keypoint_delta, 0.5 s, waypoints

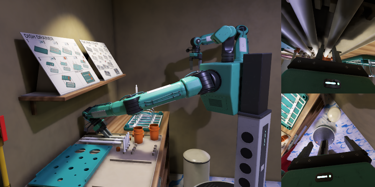R 443 122 1630, 0 100 0, 75 0 66, 110. L -221 526 1236, 63 77 -12, 19 0 98, 28. Base. Camera 546, -1 19 98, 100 4 0

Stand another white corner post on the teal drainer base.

R500500500 L500490500496501482503501517 B500500500
